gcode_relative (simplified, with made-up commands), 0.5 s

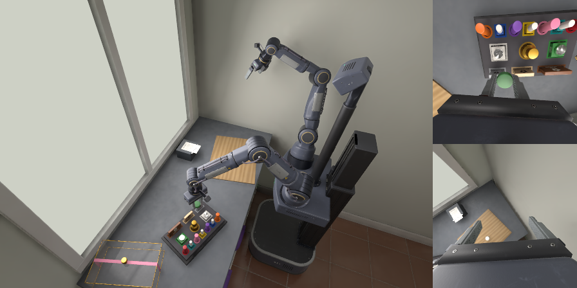R 463 -322 512, 41 -23 -88, -49 -87 0, 105. L 528 406 120, -1 0 -100, 49 87 0, 35. Base. Camera 211 963 1169, 26 -67 -70, -93 -36 0

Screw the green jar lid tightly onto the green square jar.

T1 G91 G1 X0.0 Y0.4 Z0.1
T2 G91 G1 X9.6 Y119.9 Z-8.0 A0.1 B0.0 C17.9 S31.3
